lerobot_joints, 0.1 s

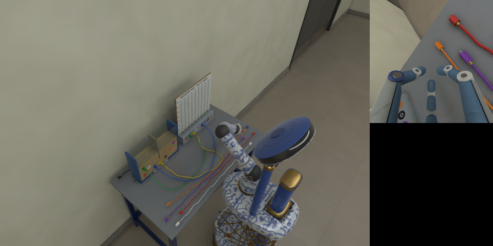R joints -6 49 -55 119 -43 -12 -84, 431 -412 91, 23 -66 -71, -16 70 -70, 27, tips 0 -22 147, 18 11 147, -19 11 147. Torso joints 567. Base. Camera -269 986 1768, 47 -50 -72, -75 -66 -3
{"j1.pos": -5.6, "j2.pos": 49.0, "j3.pos": -54.9, "j4.pos": 118.9, "j5.pos": -43.3, "j6.pos": -11.8, "j7.pos": -84.5, "grip.pos": 19, "thumb_x.pos": 0.0, "thumb_y.pos": -21.5, "thumb_z.pos": 146.7, "index_x.pos": 18.4, "index_y.pos": 10.6, "index_z.pos": 146.5, "middle_x.pos": -18.7, "middle_y.pos": 10.8, "middle_z.pos": 146.6, "t1.pos": 567.5, "forward.pos": 0.0, "left.pos": 0.0, "turn_left.pos": 0.0}

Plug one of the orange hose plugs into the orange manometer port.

{"j1.pos": 3.3, "j2.pos": 48.0, "j3.pos": -45.2, "j4.pos": 112.6, "j5.pos": -43.9, "j6.pos": 2.3, "j7.pos": -80.4, "grip.pos": 19, "thumb_x.pos": 0.0, "thumb_y.pos": -21.6, "thumb_z.pos": 146.7, "index_x.pos": 18.3, "index_y.pos": 10.7, "index_z.pos": 146.5, "middle_x.pos": -19.2, "middle_y.pos": 11.0, "middle_z.pos": 146.7, "t1.pos": 567.5, "forward.pos": 0.1, "left.pos": 0.1, "turn_left.pos": 0.0}
